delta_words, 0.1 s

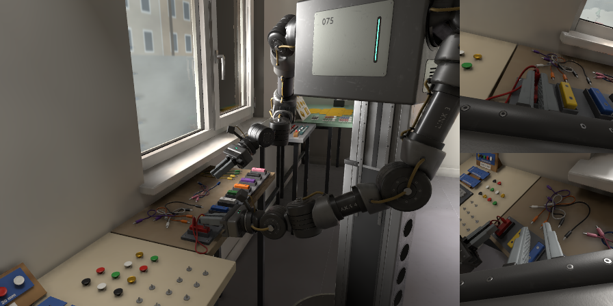R -54 355 1003, -76 53 -39, -42 6 90, 22. L -79 432 832, -91 14 39, 40 0 92, 8. Base. Camera 1235, -1 27 96, 100 2 0

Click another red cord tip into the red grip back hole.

R right 1 up 1 away 3 tipaway 0 L down 8 near 1 tipaway 0 close 8 B500500500
